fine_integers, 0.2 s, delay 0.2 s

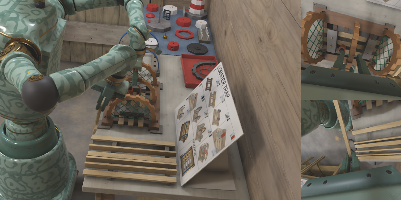R 379 -279 206, -31 0 -95, 95 0 -31, 7. L 480 14 135, 0 0 -100, 0 -100 0, 36. Base. Camera 506 -1212 956, 3 80 -60, 100 3 9
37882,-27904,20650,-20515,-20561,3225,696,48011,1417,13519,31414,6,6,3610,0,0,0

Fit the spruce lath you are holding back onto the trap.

37874,-27911,20656,-20518,-20564,3208,0,48046,1504,18708,31415,2,14,3610,-1,2,0
